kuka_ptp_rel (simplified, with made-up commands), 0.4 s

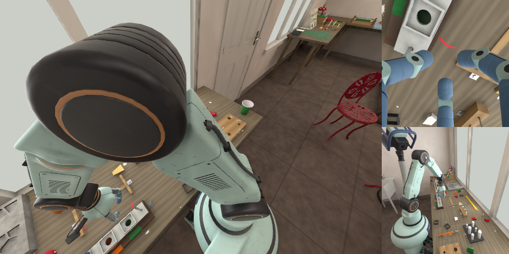R joints -46 21 117 -5 38 53, 283 313 149, -2 2 -100, 100 -5 -2, 31, tips 0 -24 146, 20 11 147, -20 11 146. Torso joints 298. Base. Camera 24 155 725, 44 -45 -78, -72 -70 0

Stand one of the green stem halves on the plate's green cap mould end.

PTP_REL {A1 11.99, A2 -6.52, A3 9.66, A4 0.67, A5 -4.00, A6 -11.33}
GRIP(30.7)
